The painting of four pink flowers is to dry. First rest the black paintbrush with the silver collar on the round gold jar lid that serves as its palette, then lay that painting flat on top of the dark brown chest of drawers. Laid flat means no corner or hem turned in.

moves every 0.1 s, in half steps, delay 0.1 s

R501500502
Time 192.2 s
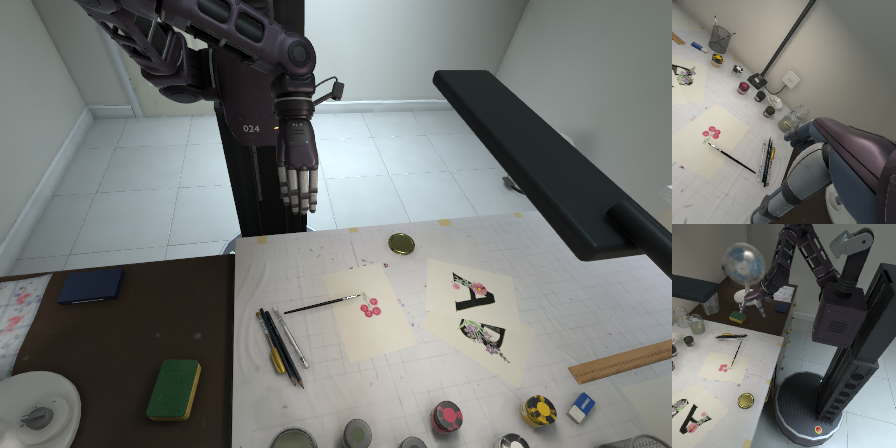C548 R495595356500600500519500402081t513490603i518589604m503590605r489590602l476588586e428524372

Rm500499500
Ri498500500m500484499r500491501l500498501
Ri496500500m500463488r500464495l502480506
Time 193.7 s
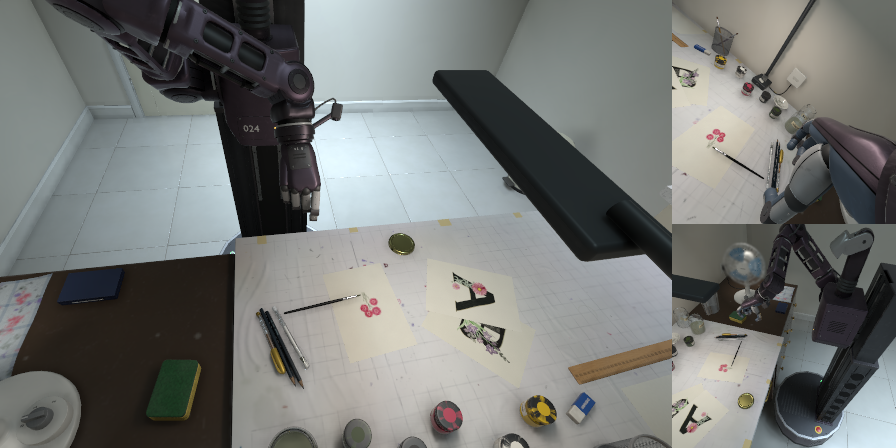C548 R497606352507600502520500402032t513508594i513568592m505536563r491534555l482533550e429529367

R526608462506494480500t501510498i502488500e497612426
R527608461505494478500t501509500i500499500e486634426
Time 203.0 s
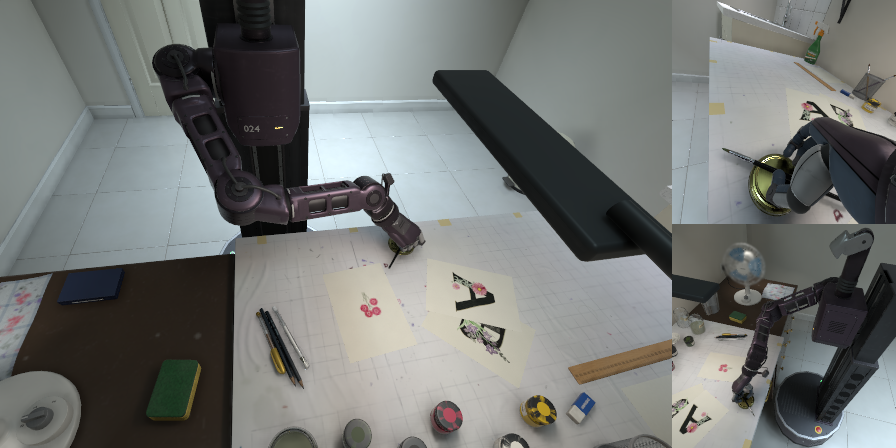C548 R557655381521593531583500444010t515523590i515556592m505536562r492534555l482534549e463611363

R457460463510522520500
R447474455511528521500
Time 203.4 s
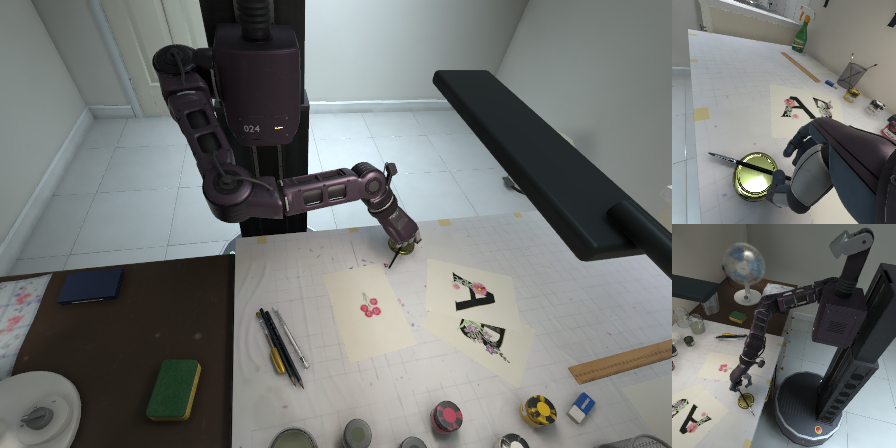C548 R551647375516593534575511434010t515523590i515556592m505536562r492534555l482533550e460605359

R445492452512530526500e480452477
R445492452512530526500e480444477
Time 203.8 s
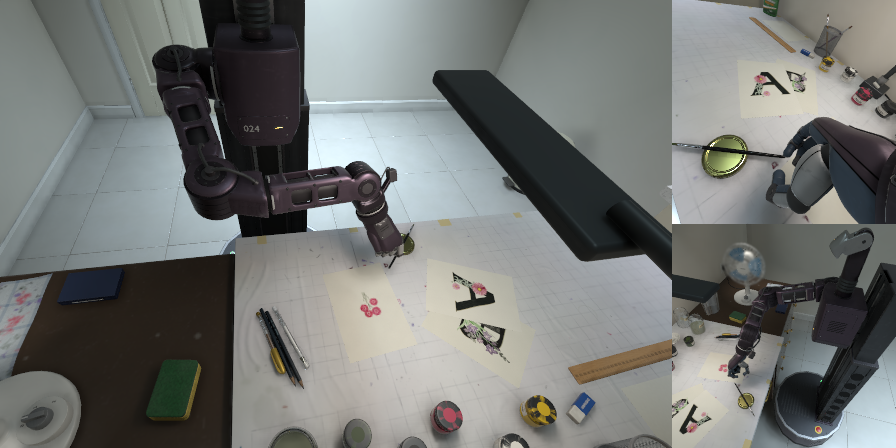C548 R538645365507592540555530422010t515523590i515556592m505536562r492534555l482533550e454595354

R446492454513530525500e481454486
R447492455511528524500e481456489
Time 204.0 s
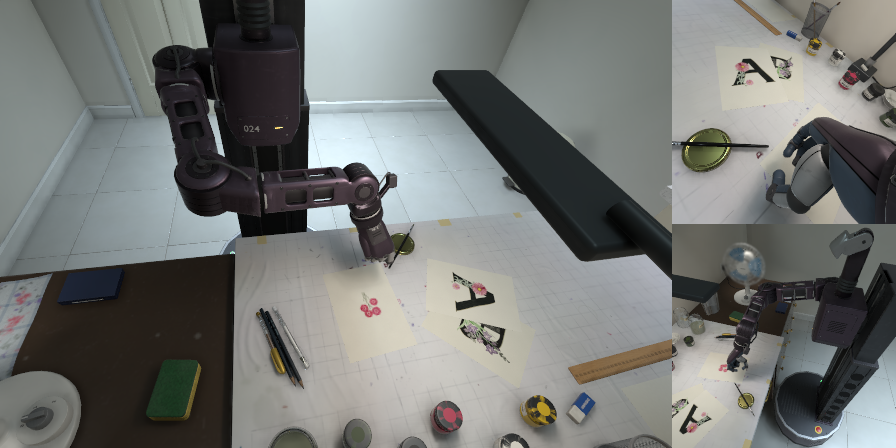C548 R534644362505590542547535419010t515523590i515556592m505536562r492534555l482533550e453593353

R457492463509522521500e486468493
R468494473507516515500e490474495
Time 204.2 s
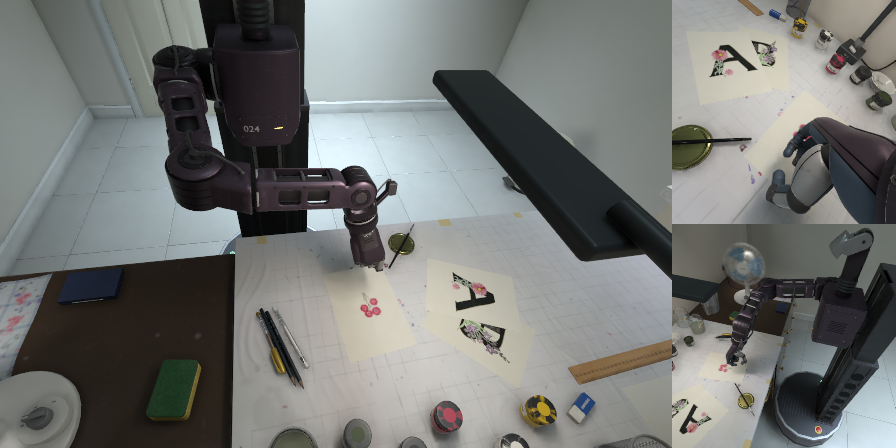C548 R528643356502589546533543416010t515523590i515556592m505536562r492534555l482533550e451587351

R480496484504510509500e493480497
R490498492e502486499
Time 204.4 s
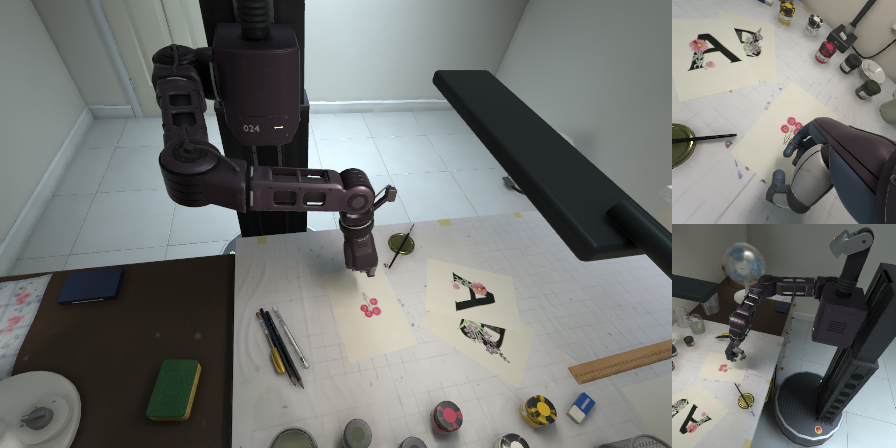C548 R525643355500588548529546416010t515523590i515556592m505536562r492534555l482533550e450586351

hold
R501500502500500500500
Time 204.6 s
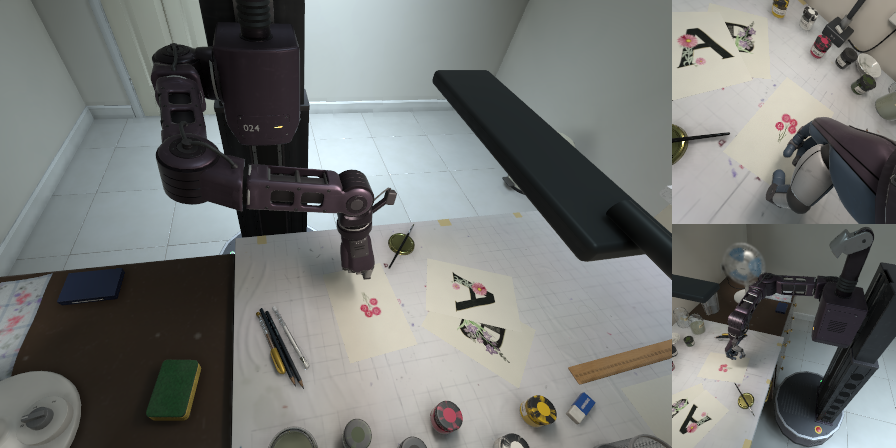C548 R524643353500588548526547415010t515523590i515556592m505536562r492534555l482533550e450584351

hold
hold
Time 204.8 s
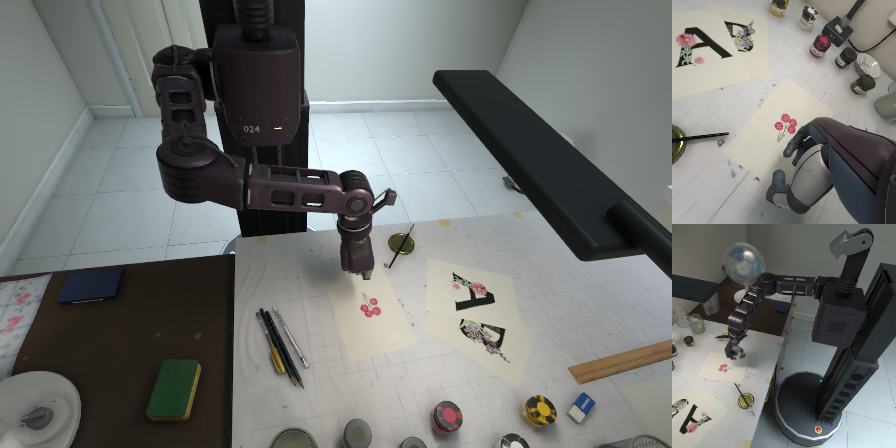C548 R524643353500587548526547415010t515523590i515556592m505536562r492534555l482533550e450584351

Rt500498504i500503505m500500504
Rt500489511i499513512m499505519
Rt499478514i501525513m499524537
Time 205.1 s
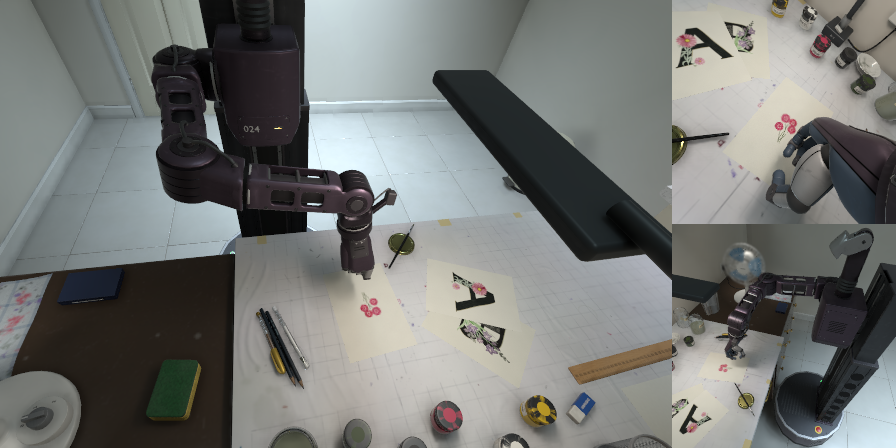C548 R524643353500587549526547416011t515523591i514557593m505536563r492534555l482533550e450584351

Rt499472509i503527506m500544536
Rt499477502i505517500m501543522
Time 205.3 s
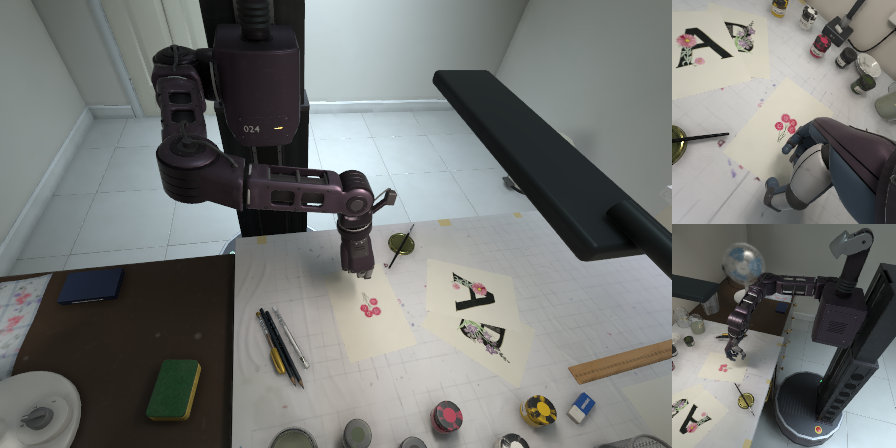C548 R524643353500587549526547416031t515512601i514571604m504541584r492534555l482533550e450584351

Rt499488498i505507499m501531506
Rt499495498i503503499m501515500
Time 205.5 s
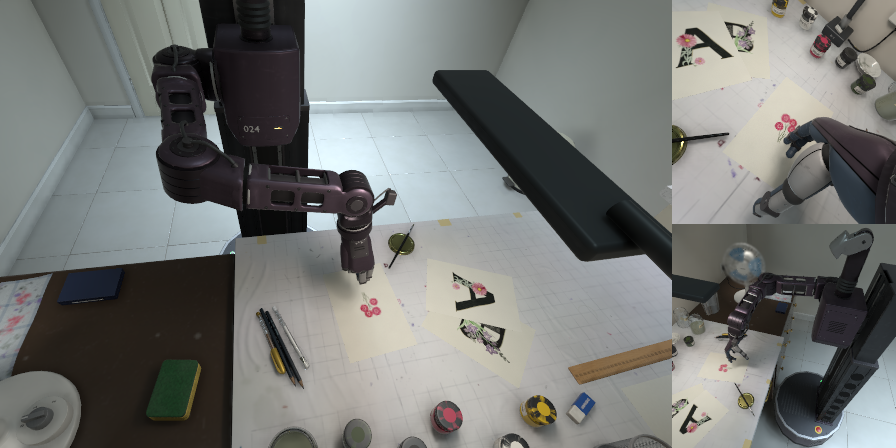C548 R524643353500587549526547416078t514492604i518587605m505579606r492534555l482533550e450584351

Rt499498499
hold
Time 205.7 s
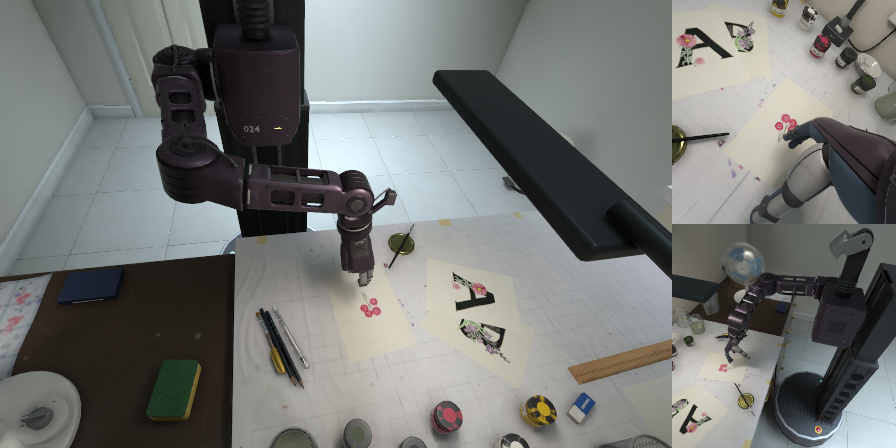C548 R524643353500587549526547416081t513490603i520588605m505588605r492534555l482533550e450584351

hold
hold
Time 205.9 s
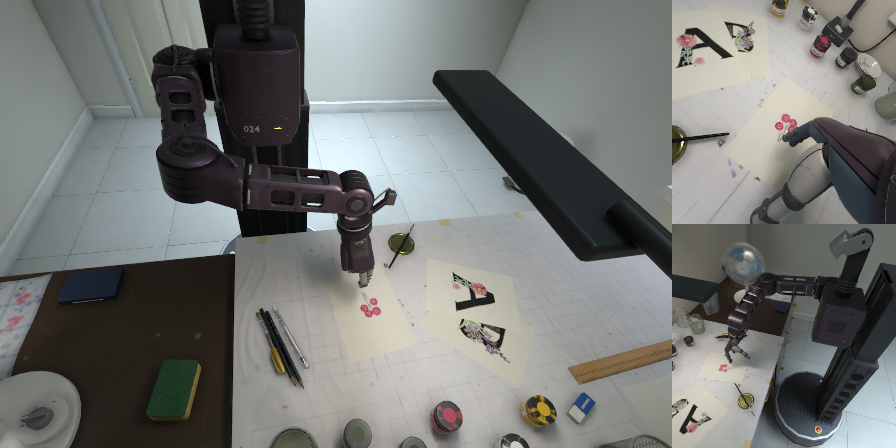C548 R524643353500587549526547416081t513490603i520586605m505589605r492534555l482533550e450584351

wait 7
R501514502
R501530502
R499546503
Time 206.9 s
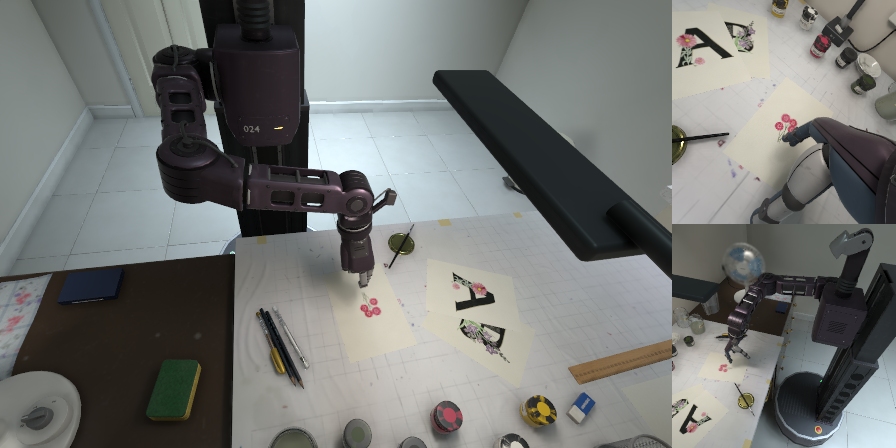C548 R524644353500587549526547416081t513490603i520586605m505589605r492534555l482533550e450586351

R498548501
R499540503
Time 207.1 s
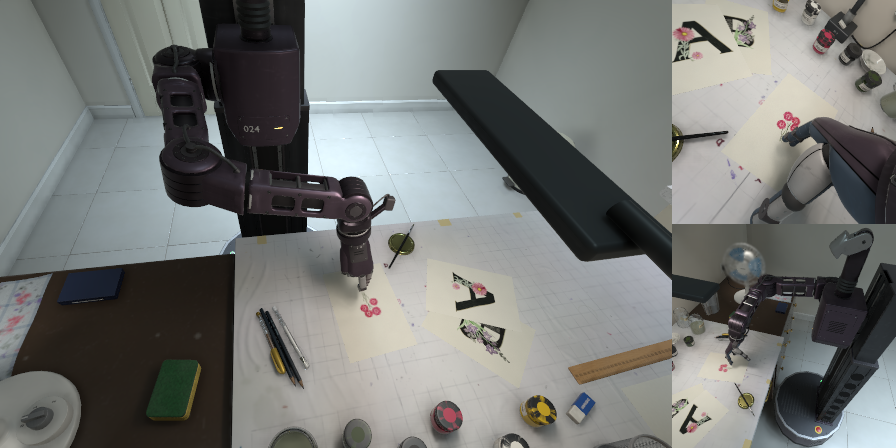C548 R524649353500587549526547416081t513490603i520586605m505589605r492534555l482533550e450589351

R499528503
R495514515500502500500
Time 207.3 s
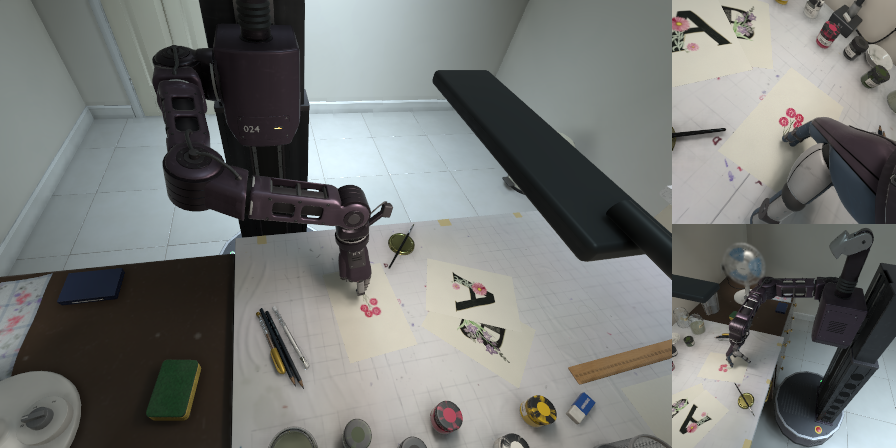C548 R524652353500587549526547416081t513490603i520586605m505589605r492534555l482533550e450590352

R488506529
R480502551500504500500
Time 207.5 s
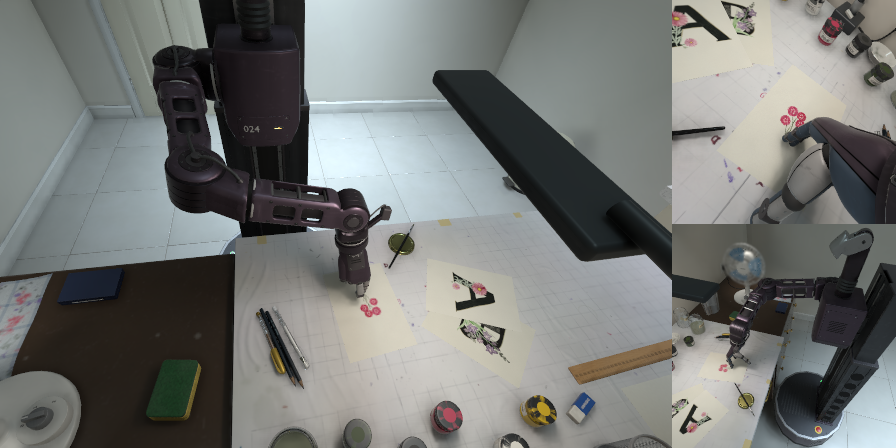C548 R524653355500587548525547415081t513490603i520586605m506589605r492534555l482533550e450591351

R474502567500506500500
R471502581501510502500e490486495
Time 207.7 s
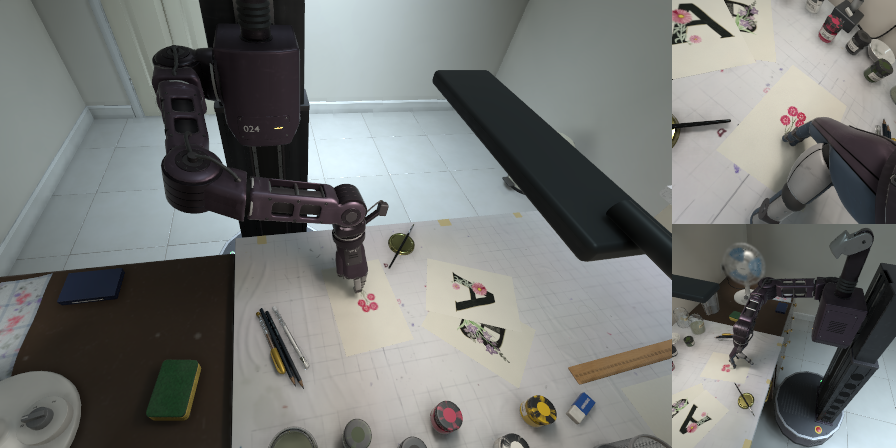C548 R522653358501588548525546415081t513490603i520586605m506589605r492534555l482533550e449590351

R469502589501510502500
R471502592501512502500m499500500e504504502
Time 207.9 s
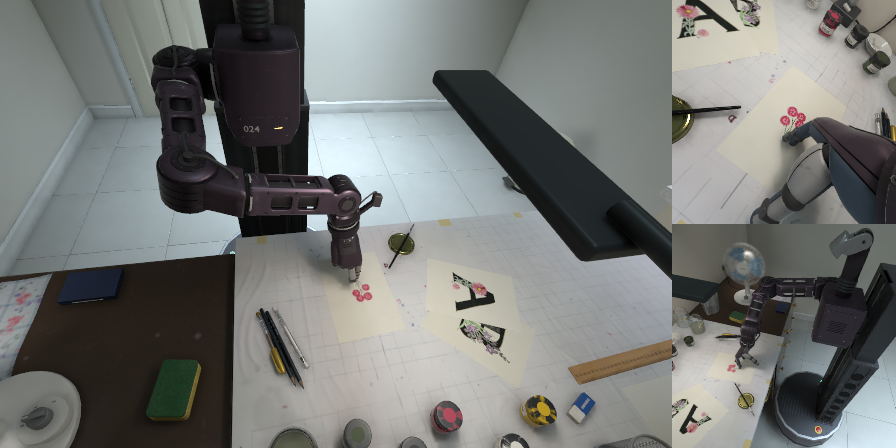C548 R520653365502588548523546414081t513490603i520586605m506590605r492534555l482533550e448590351

R473502596503512501500m499500501e505518504
R478502595503512501500e518522510
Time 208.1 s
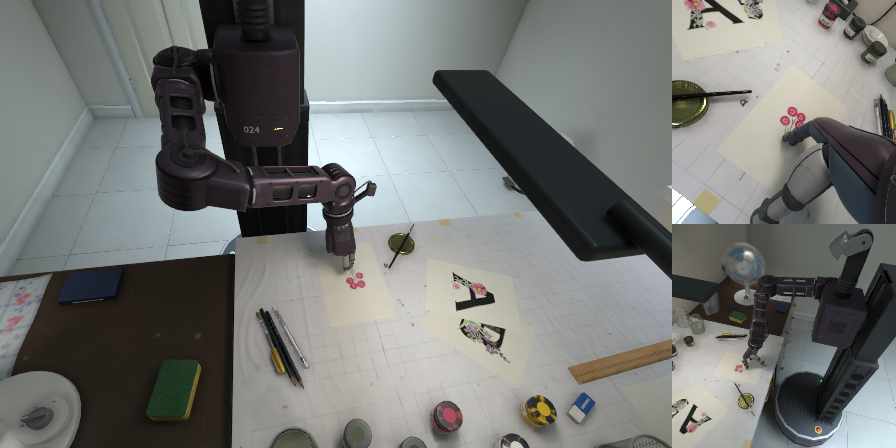C548 R517653373504588547519546413081t513490603i520587605m506590605r492534555l482533550e448589351

R481502596503512501500m499500501
R485502591503512501500e536506515
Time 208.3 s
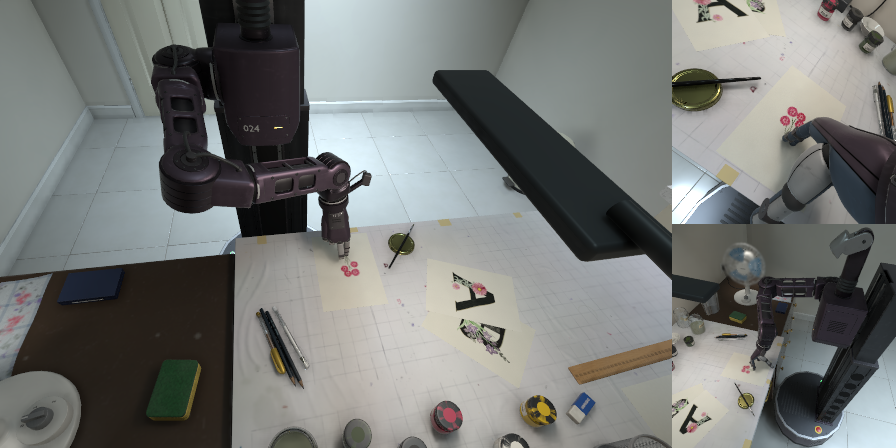C548 R515653381506588547516546413081t513490603i520587605m506590605r492534555l482533550e449591351

R487502580503510501500e539496516
R491504563501508502500e537486514
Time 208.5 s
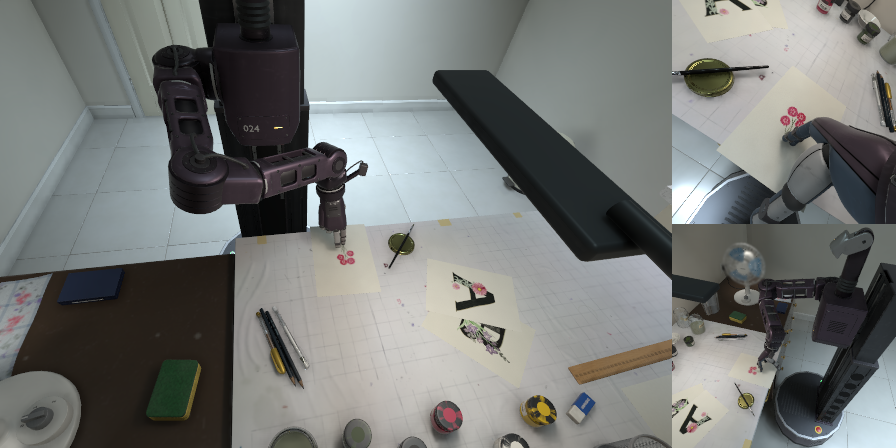C548 R514653390508588547513546412081t513490603i520587605m505590605r492534555l482533550e452591352

R493504545501506502500e529490512
R497502525504504502500
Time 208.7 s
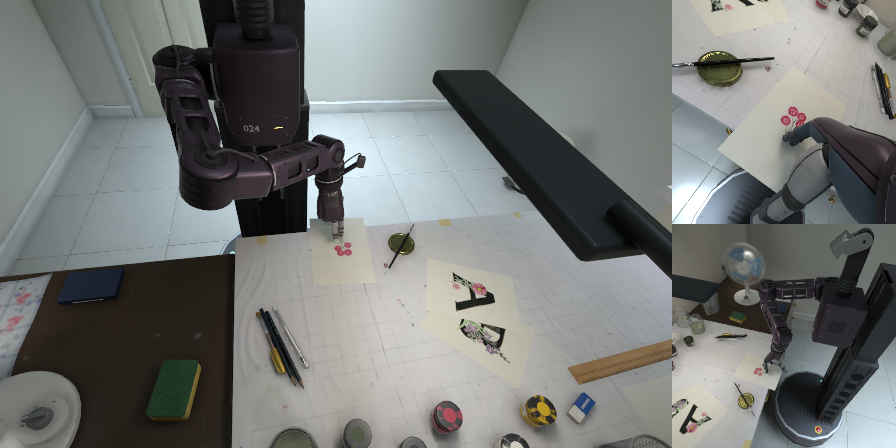C548 R513653396509588546510546412081t513490603i520587605m505590605r492534555l482533550e456590354

R499502513
hold
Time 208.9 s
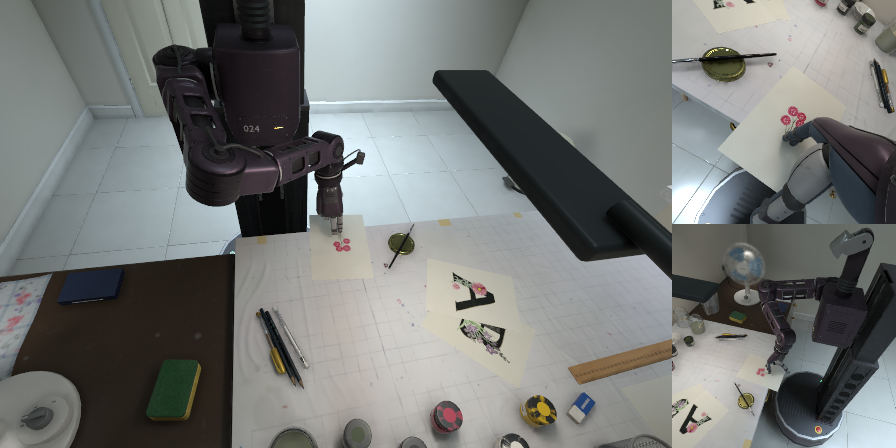C548 R513653399510588547508546412081t513490603i520587605m505590605r492534555l482533550e458589355

hold
hold
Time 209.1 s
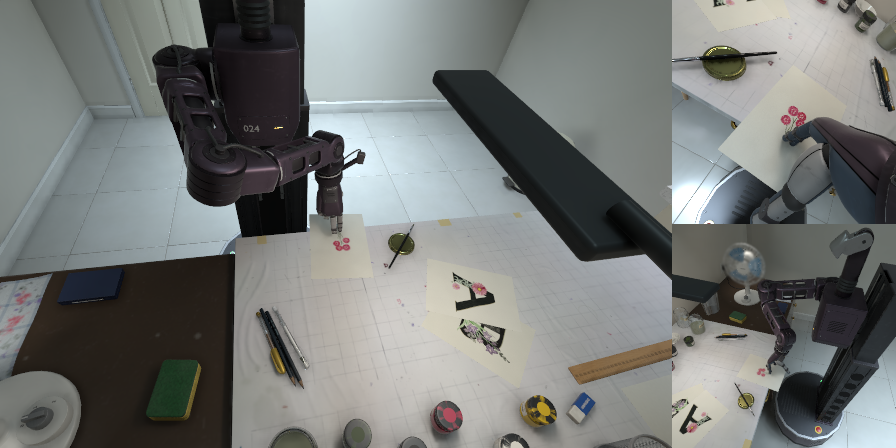C548 R513653399509588547508547412081t513490603i520587605m505589605r492534555l482533550e458589355

Rm499499500
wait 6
Rm500500501
hold
hold
hold
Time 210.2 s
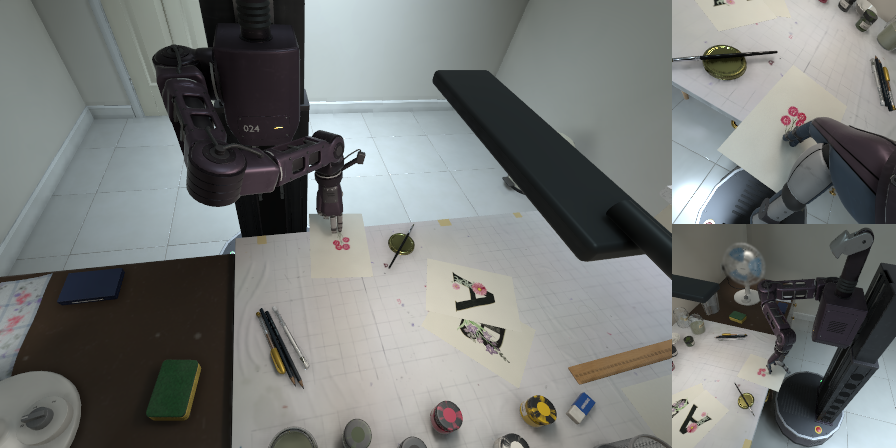C548 R513653399509588547508547412081t513490603i520588605m505589605r492534555l482533550e458589355

hold
hold
Rm500501500
hold
hold
hold
hold
hold
Rm500501500
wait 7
Rm500502499
R501500502
R500490500m500502500e497490499
R500472500e500470500
R500454500m500499500e500456500
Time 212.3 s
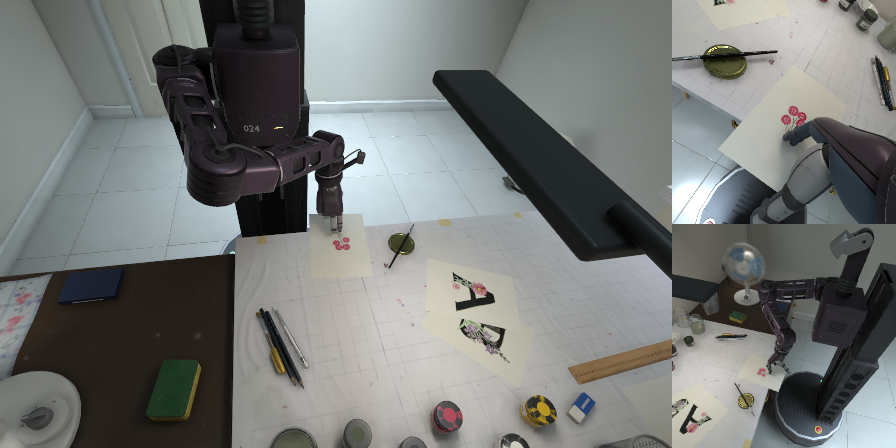C548 R513653399509587548508547412081t513490603i520588605m505591605r492534555l482533550e458589355

R501446502e500450500
R501444502m500499500e500448500
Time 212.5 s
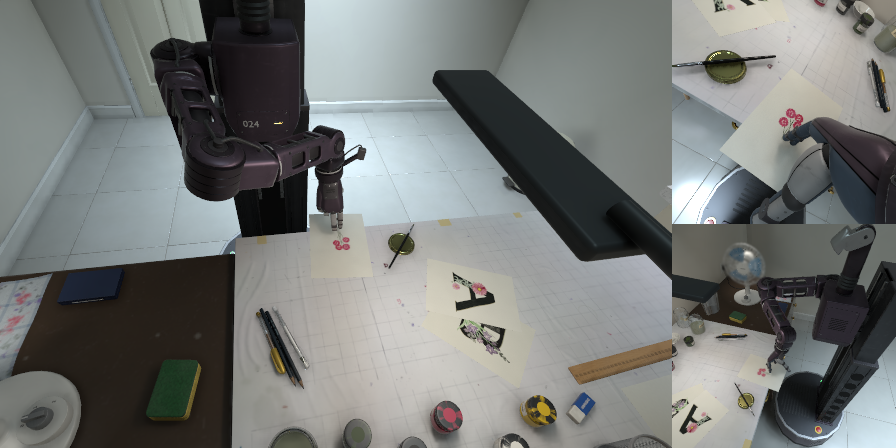C548 R513647399509587548508547412081t513490603i520588605m505590605r492534555l482533550e458582355

R500446500e500448500
R500454500e500454500
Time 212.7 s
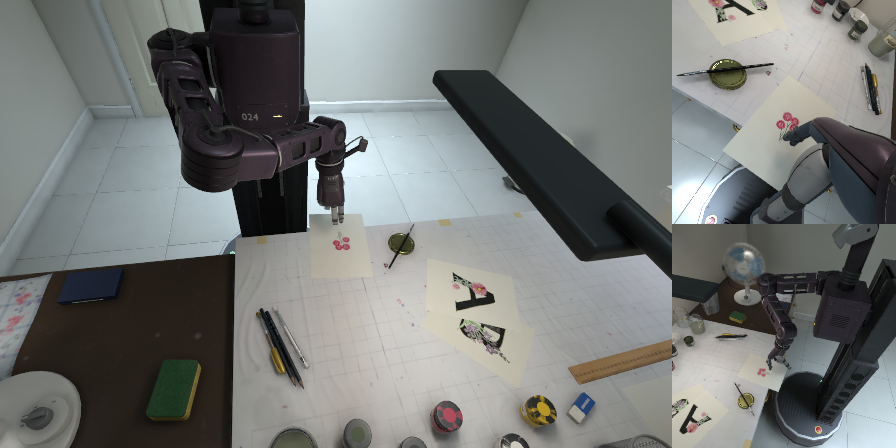C548 R513642399509587548508547412081t513490603i520588605m505590605r492534555l482533550e458577354

R498460501e498458501
R499458503e500458500
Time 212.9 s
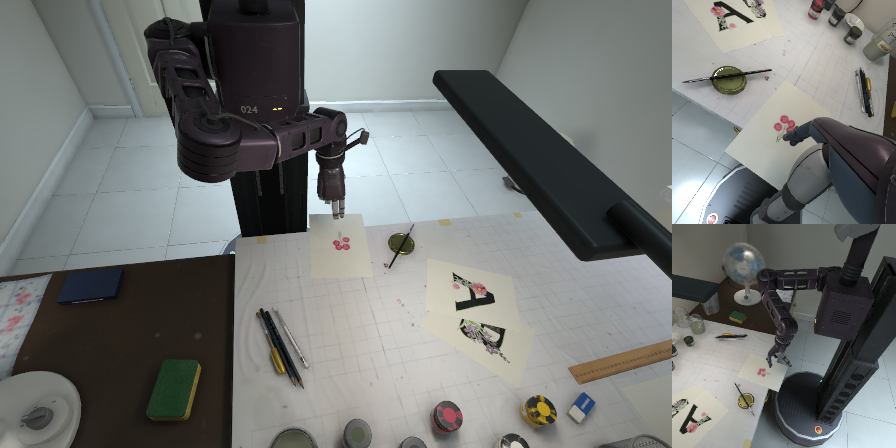C548 R513639399509587548508547412081t513490603i520588605m505590605r492534555l482533550e458575354

R501456502e500458500
R501458502e500460500
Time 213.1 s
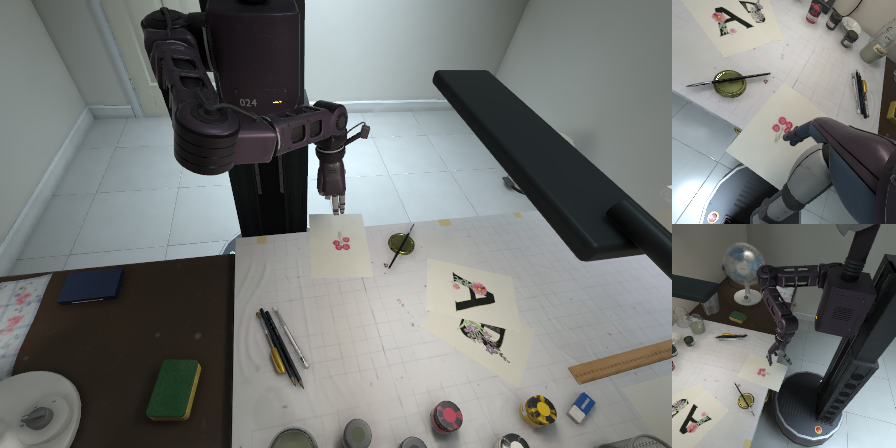C548 R512634399509587548508547412081t513490603i520588605m505590605r492534555l482533550e458569354

R501458502e500458500
R501458502e500456500
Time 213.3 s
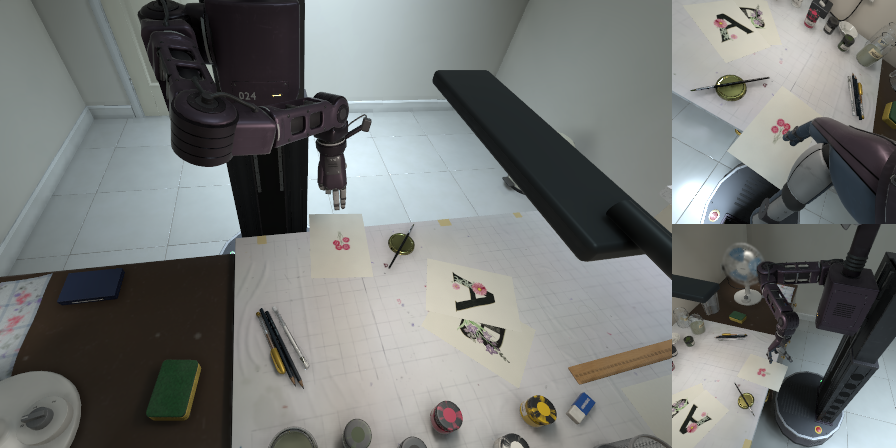C548 R513631399509587548508547412081t513490603i520588605m505590605r492534555l482533550e458567354

R501462502e501458502
R500476500e501470502
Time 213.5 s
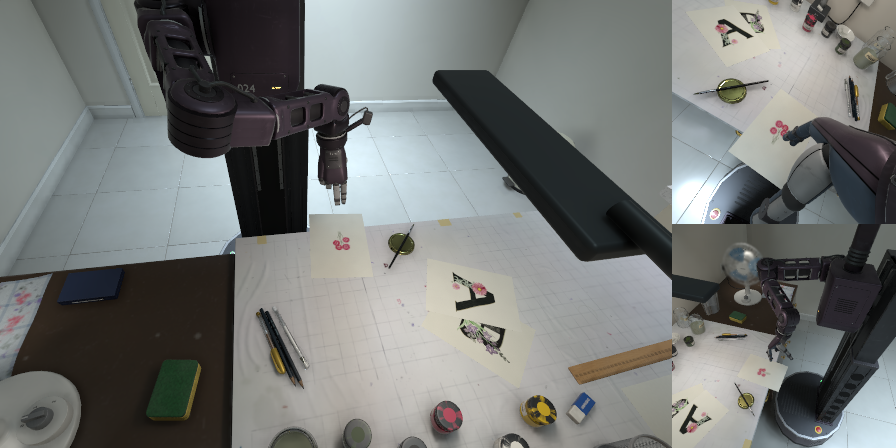C548 R513627399509587548508547412081t513490603i520588605m505590605r492534555l482533550e458563354

R500490500
hold
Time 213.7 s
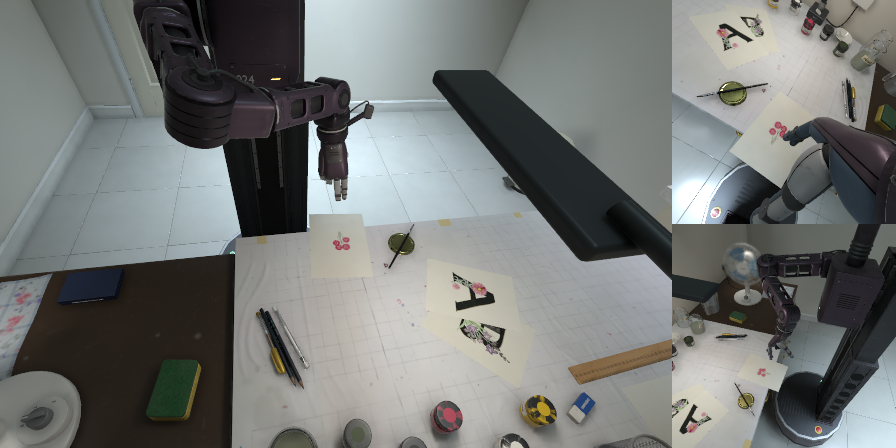C548 R513624399509587548508547412081t513490603i520588605m505590605r492534555l482533550e458560355

hold
hold
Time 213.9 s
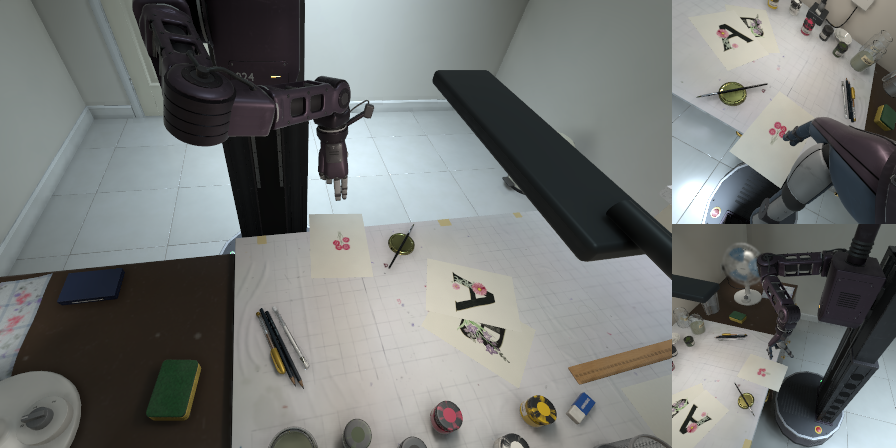C548 R513624399509587548508547412081t513490603i520588605m505590605r492534555l482533550e458560355

hold
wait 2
R496504500503506498500t500515501i500490500m500490500
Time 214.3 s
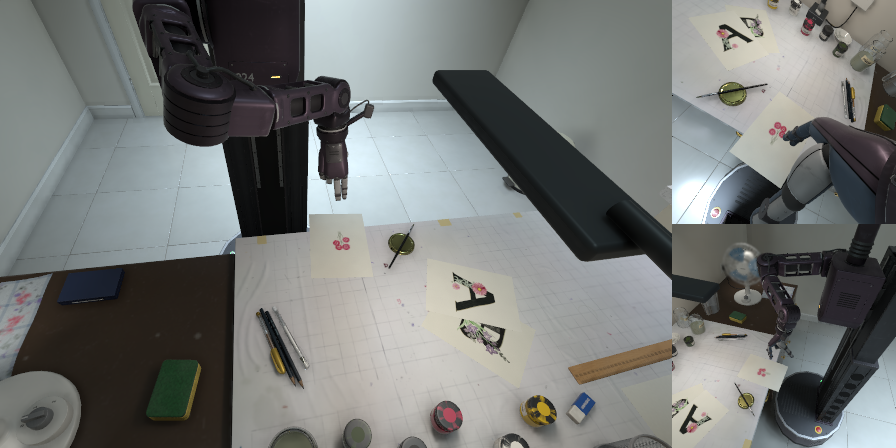C548 R513624399509587548508547412081t513490603i520588605m505590605r492534555l482533550e458560355

R490510499508512495500t500517501i500488500m500487500
R484516498513518491500t500515501i500489500m500488500e456544488
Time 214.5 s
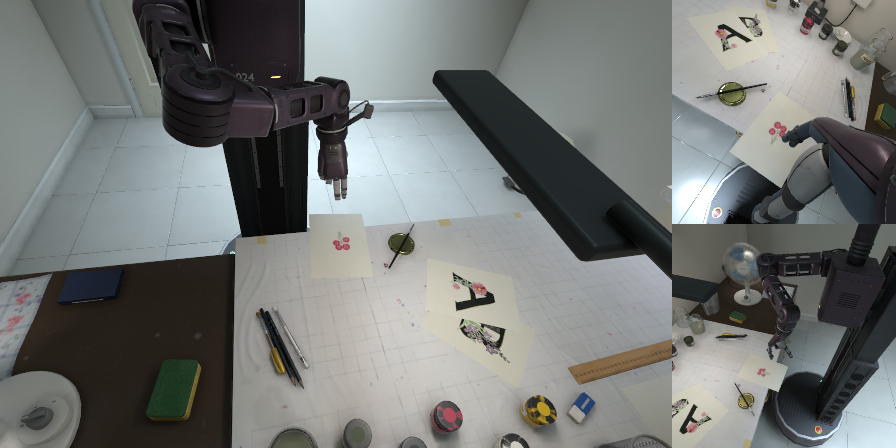C548 R512624399512586549506549413067t513501604i520579605m505582605r492534555l482533550e456561354

R479520497518524488500t500514500i500489500m500488500e439562487
R475524495522530486500t500507500i500487500m500488500e431562489
